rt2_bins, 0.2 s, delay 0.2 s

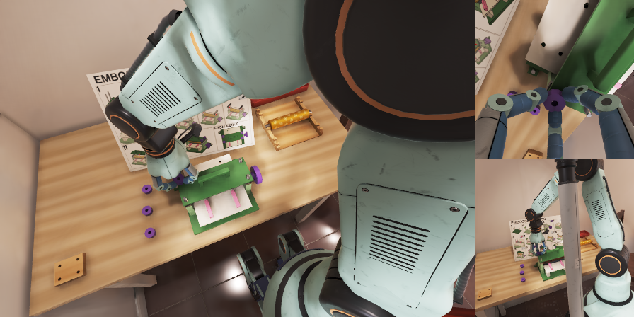R 314 237 131, 0 0 -100, -100 5 0, 21, tips 0 -18 146, 17 9 146, -16 10 146. Base. Head -22 60. Camera 39 185 642, 46 -19 -87, -37 -93 0

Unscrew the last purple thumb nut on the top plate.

0 128 128 129 128 128 135 212 128 121 130 136 134 131 120 133 131 128 128 128 128 128
